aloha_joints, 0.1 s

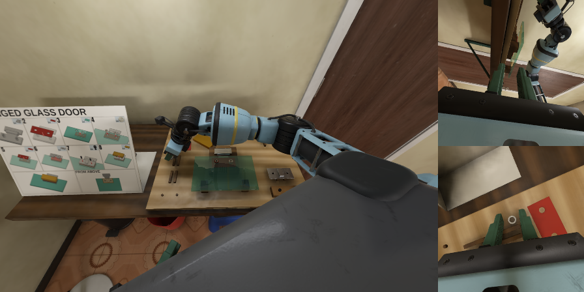R joints 87 25 -74 89 -115 64 7, 578 -27 905, 30 42 -85, 81 -59 -1, 30. L joints 20 51 -71 131 -93 -27 19, 268 45 886, 64 -77 0, 1 1 100, 24. Torso joints 451. Base. Head -27 48. Camera 157 -36 1365, 60 -30 -74, -45 -89 0
[0.354, 0.894, -1.239, 2.294, -1.623, -0.467, 0.338, 0.22, 1.517, 0.438, -1.284, 1.559, -2.009, 1.114, 0.118, 0.27, 0.451, 0.000, 0.000, 0.000, -0.470, 0.836]

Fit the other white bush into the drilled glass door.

[0.354, 0.894, -1.239, 2.294, -1.624, -0.468, 0.339, 0.22, 1.505, 0.436, -1.289, 1.551, -2.019, 1.099, 0.114, 0.27, 0.452, 0.000, 0.000, 0.000, -0.468, 0.836]
